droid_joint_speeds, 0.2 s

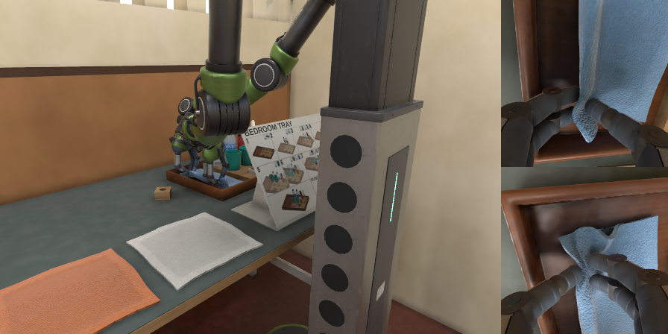R joints -14 29 46 31 -69 95, 600 -63 43, 0 -18 -98, 0 -98 18, 5, tips 0 -10 144, 12 12 146, -12 12 146. L joints -26 3 77 51 -64 100, 432 -63 43, 0 -19 -98, 0 -98 19, 3, tips 0 9 143, 12 -11 145, -12 -12 146. Torso joints 773. Base. Camera -372 681 448, 63 -71 -31, -75 -66 0

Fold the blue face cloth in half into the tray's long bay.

[0.07, -0.05, 0.08, 0.24, -0.05, -0.12, 0.83, 0.000, -0.024, 0.005, 0.000, 0.014, 0.001, 0.000, 0.014, 0.001, -0.08, 0.02, 0.08, -0.30, -0.06, 0.25, 0.83, 0.000, 0.026, 0.005, 0.000, -0.019, 0.003, 0.000, -0.011, 0.003, 0.000, 0.000, 0.000, 0.00]
